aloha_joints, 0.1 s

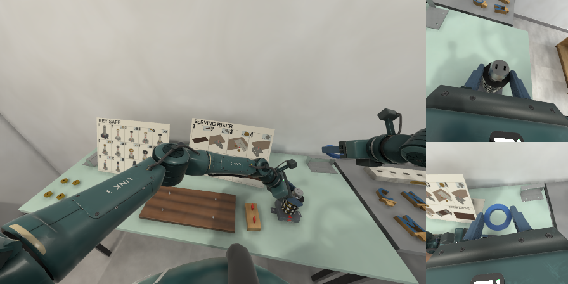R joints 85 79 -86 117 60 -49 -141, 534 -338 1098, 75 11 -65, 17 -99 3, 57. L joints 75 -11 -110 52 -41 26 -63, 468 -255 909, -2 -79 -61, -100 1 1, 54. Torso joints 461. Base. Camera 115 13 1403, 79 12 -60, 15 -99 0
[1.309, -0.184, -1.927, 0.909, -0.710, 0.462, -1.101, 0.49, 1.492, 1.378, -1.492, 2.040, 1.042, -0.859, -2.468, 0.52, 0.461, 0.000, 0.000, 0.000]

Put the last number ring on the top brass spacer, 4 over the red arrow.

[1.301, -0.188, -1.925, 0.897, -0.711, 0.465, -1.108, 0.40, 1.492, 1.378, -1.493, 2.039, 1.043, -0.858, -2.469, 0.43, 0.461, 0.000, 0.000, 0.000]
